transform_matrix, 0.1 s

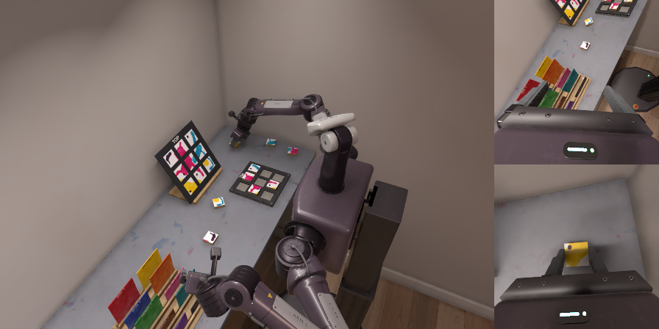R 652 -488 23, 42 -4 -91, -10 -99 0, 45. L 284 351 287, 49 -47 -73, -86 -40 -32, 110. Base. Camera -65 734 1180, 34 -65 -68, -89 -45 -3
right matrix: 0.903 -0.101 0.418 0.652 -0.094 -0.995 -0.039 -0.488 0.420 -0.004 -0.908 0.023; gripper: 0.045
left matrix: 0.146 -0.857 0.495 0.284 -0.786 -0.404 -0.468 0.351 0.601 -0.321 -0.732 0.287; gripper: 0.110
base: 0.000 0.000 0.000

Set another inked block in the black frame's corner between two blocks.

right matrix: 0.903 -0.084 0.421 0.647 -0.075 -0.996 -0.038 -0.484 0.423 0.003 -0.906 0.036; gripper: 0.035
left matrix: 0.145 -0.856 0.496 0.284 -0.786 -0.404 -0.468 0.351 0.601 -0.322 -0.731 0.286
